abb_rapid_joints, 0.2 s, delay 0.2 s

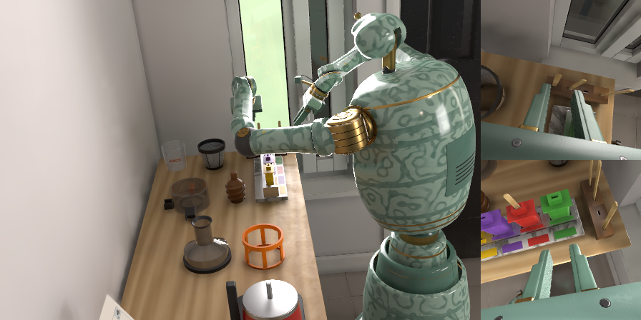R joints 114 35 -102 123 -135 67 38, 511 -36 176, 45 39 -80, 66 -75 1, 23. L joints 88 21 -63 78 -135 84 -21, 679 45 184, 41 -43 -81, -73 -68 -1, 27. Torso joints 225. Base. Camera -739 1445 1040, 65 -61 -46, -72 -69 -10
T_ROB_R: MoveAbsJ [114.1,35.4,-101.9,123.1,-134.6,67.2,38.4], vmax, fine, tool0;
T_ROB_R: g_MoveTo 23.1;
T_ROB_L: MoveAbsJ [88.3,21.5,-63.5,77.9,-135.3,83.7,-21.0], vmax, fine, tool0;
T_ROB_L: g_MoveTo 26.9;
Set_torso [225.2];
Set_base [0.0,0.0,0.0];

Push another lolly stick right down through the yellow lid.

T_ROB_R: MoveAbsJ [114.1,35.4,-101.9,123.0,-134.6,67.2,38.4], vmax, fine, tool0;
T_ROB_L: MoveAbsJ [86.4,18.2,-63.9,72.0,-135.5,79.8,-22.4], vmax, fine, tool0;
T_ROB_L: g_MoveTo 23.9;
Set_base [0.0,-0.1,0.0];
